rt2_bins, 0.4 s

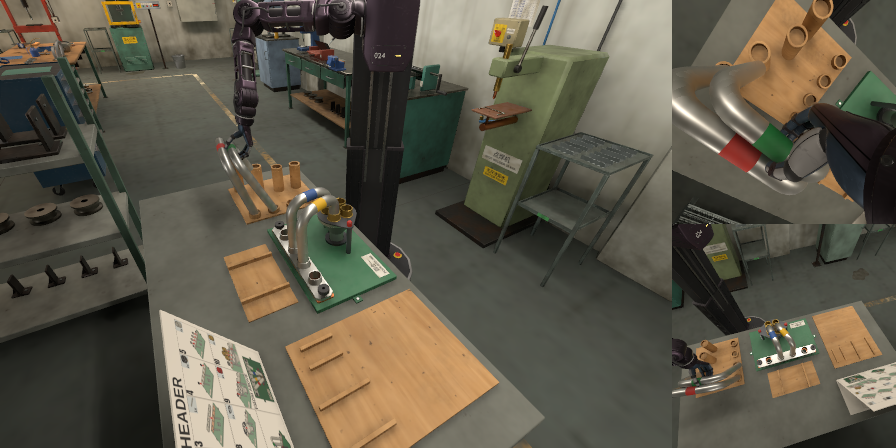R 234 -559 254, 34 -72 -60, -23 55 -80, 35, tips 13 15 104, 17 62 105, 3 63 105, -11 64 102, -23 63 92. Base. Camera 1316 -134 741, -80 -3 -60, -4 100 1

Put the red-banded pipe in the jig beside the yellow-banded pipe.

0 128 128 128 128 128 128 214 130 149 122 128 117 126 128 121 126 128 124 128 128 124 128 128 128 128
